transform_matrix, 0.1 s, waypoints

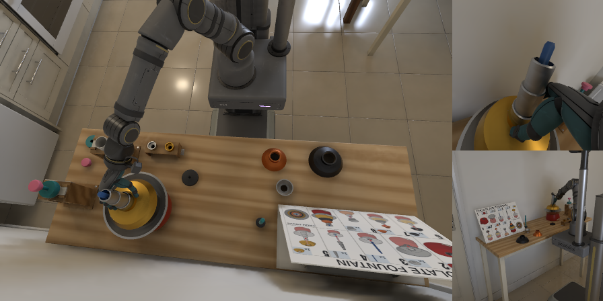R 577 -271 179, 42 23 -88, 56 -83 5, 50, tips 13 8 104, 17 71 105, 3 71 105. Base. Camera 642 74 823, -33 -11 -94, -8 99 -8
matrix: 0.713 0.563 0.418 0.577 0.514 -0.825 0.233 -0.271 0.476 0.049 -0.878 0.179; gripper: 0.050; thumb: 0.013 0.008 0.104; index: 0.017 0.071 0.105; middle: 0.003 0.071 0.105
base: 0.000 0.000 0.000

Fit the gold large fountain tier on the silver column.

matrix: 0.714 0.563 0.418 0.576 0.514 -0.825 0.233 -0.271 0.476 0.048 -0.878 0.167; gripper: 0.035; thumb: 0.013 0.027 0.102; index: 0.017 0.059 0.104; middle: 0.003 0.064 0.104
